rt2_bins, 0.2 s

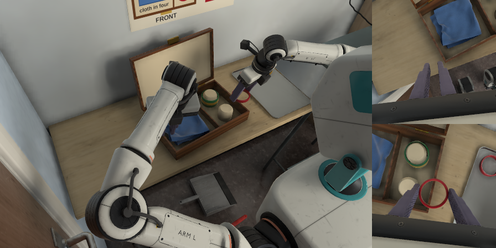R 541 -109 912, 30 6 -95, 19 -98 0, 69. L 453 240 993, 25 2 -97, -25 -96 -9, 19. Base. Camera -22 452 1652, 55 -32 -77, -48 -88 2

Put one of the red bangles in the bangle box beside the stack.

0 124 156 124 127 128 116 129 128 128 128 128 128 128 218 128 128 128
